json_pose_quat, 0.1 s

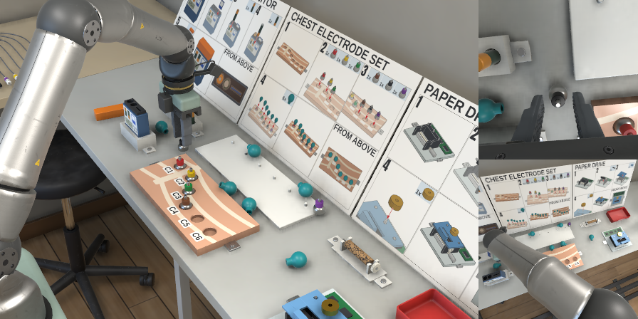R 534 290 875, 0 0 -100, 0 -100 0, 32. Camera -43 -967 1707, 42 73 -55, 86 -51 -2
{"arm": {"position": [0.534, 0.290, 0.875], "rotation": [0.000, 1.000, 0.000, 0.000], "gripper": 0.032}}

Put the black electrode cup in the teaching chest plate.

{"arm": {"position": [0.534, 0.290, 0.868]}}
